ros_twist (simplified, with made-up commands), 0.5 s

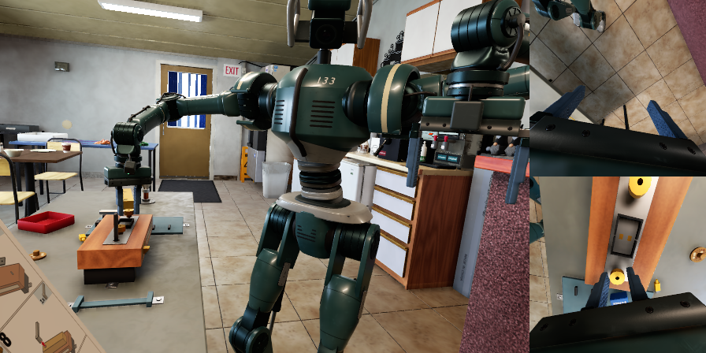R 395 -363 107, 0 0 -100, 97 -23 0, 31. L 327 392 301, 0 0 -100, 0 100 0, 110. Base. Camera 843 443 373, -78 -60 -17, -61 79 7

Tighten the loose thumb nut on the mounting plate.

right_twist: {linear: {x: -0.001, y: 0.000, z: 0.000}, angular: {x: 0.00, y: 0.00, z: 2.06}}
right_gripper: {position: 0.031}
left_twist: {linear: {x: 0.000, y: 0.000, z: 0.000}, angular: {x: 0.00, y: 0.00, z: 0.00}}
left_gripper: {position: 0.110}
cmd_vel: {linear: {x: 0.000, y: 0.000}, angular: {z: 0.000}}
